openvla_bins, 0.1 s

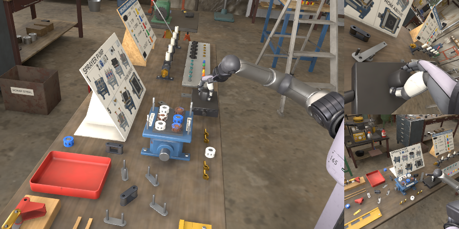R 138 -79 1269, -9 85 52, -51 -49 71, 39, tips 12 14 104, 20 66 105, 5 66 105, -9 37 46. Base. Camera 677, 8 -85 -52

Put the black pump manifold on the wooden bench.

127 133 131 128 128 128 78 128 128 128 128 128 128 128 128 128 128 128 128 128 128 128
